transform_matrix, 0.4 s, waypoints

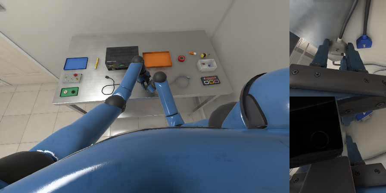R 461 -155 883, 17 11 -98, 51 -86 -1, 38. L 507 -127 885, -30 -19 -94, 52 -85 1, 38. Camera 90 -14 1629, 41 -10 -91, -23 -97 0
right matrix: 0.841 0.513 0.172 0.461 0.501 -0.858 0.111 -0.155 0.204 -0.007 -0.979 0.883; gripper: 0.038
left matrix: 0.801 0.520 -0.295 0.507 0.485 -0.854 -0.189 -0.127 -0.350 0.008 -0.937 0.885; gripper: 0.038

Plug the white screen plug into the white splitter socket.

right matrix: 0.834 0.517 0.193 0.470 0.502 -0.856 0.126 -0.149 0.231 -0.008 -0.973 0.883; gripper: 0.000
left matrix: 0.795 0.522 -0.310 0.501 0.480 -0.853 -0.205 -0.131 -0.372 0.014 -0.928 0.885; gripper: 0.028
